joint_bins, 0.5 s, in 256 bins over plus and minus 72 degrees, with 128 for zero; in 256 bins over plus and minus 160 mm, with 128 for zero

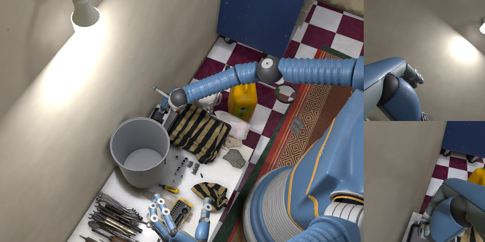R joints 67 1 77 33 59 64 -31, 875 -129 35, 36 30 -88, -2 -94 -33, 0, tips 26 62 197, 30 88 199, 11 72 101, -18 68 90. L joints 138 47 -32 133 -76 89 58, 505 391 490, 53 -83 -17, -84 -48 -27, 154, tips 26 17 196, 37 -167 199, 7 -168 200, -22 -169 194. Torso joints 19. Camera 341 766 1829, 20 -43 -88, -89 -45 2

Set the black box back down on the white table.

128 127 128 127 128 128 128 0 128 128 128 128 128 128 128 128 128 128 128 128 128 128 128 128 128 128 128 255 128 128 128 128 128 128 128 128 128 128 128 128 128
